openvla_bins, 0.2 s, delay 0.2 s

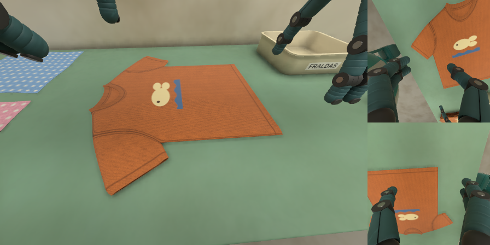R 191 -92 207, 0 66 75, 7 75 -66, 126, tips 0 -75 146, 12 74 147, -12 74 147. L -94 -89 108, 0 66 75, 29 -72 63, 75, tips 0 47 146, 12 -45 147, -12 -45 147. Base. Head 0 49. Camera 235, 0 -66 -75

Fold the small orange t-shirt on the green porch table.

128 128 128 128 128 128 255 128 128 128 128 128 128 128 128 128 123 146 136 128 113 110 152 128 128 128 128 128 128 128 128 128 128 128 128 128 128
